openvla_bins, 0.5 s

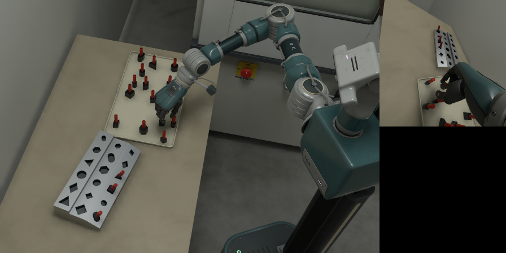R -74 -29 1677, -14 60 79, -75 46 -48, 12, tips 15 28 125, 15 65 125, 6 43 74, -9 40 66, -22 39 59. Base. Camera 2213, 10 -61 -79

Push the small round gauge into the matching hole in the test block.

143 113 153 127 130 122 32 128 128 128 128 128 128 128 128 128 128 128 128 128 128 128 128 128 128
